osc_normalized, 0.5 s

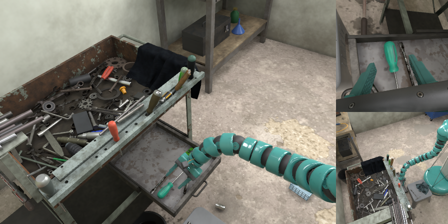R 727 -23 91, 38 59 -71, 89 -3 46, 64. Camera 260 434 1136, 51 -51 -69, -76 -65 -8

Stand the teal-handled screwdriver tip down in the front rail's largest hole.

[-0.004, 0.003, -0.027, 0.000, 0.000, 0.000, -0.17]
